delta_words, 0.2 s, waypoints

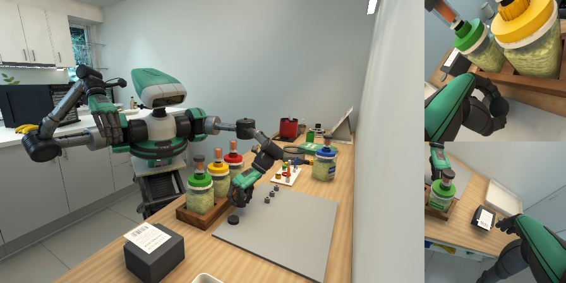R -335 172 698, -1 100 -1, 68 0 -73, 96, tips 15 -12 123, 21 106 124, 4 106 125, -13 107 122, -28 104 102. L 102 431 712, 0 100 -1, 97 1 24, 34, tips 15 -22 124, 24 -72 125, 6 -72 125, -10 -40 60, -21 -40 55. Base. Camera 491, 0 27 96, 100 1 0

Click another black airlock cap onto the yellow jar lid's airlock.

R away 1 L left 9 up 51 away 13 ccw 5 close 15t501484497i499509498m500508498r500499498l500499499 B500500500
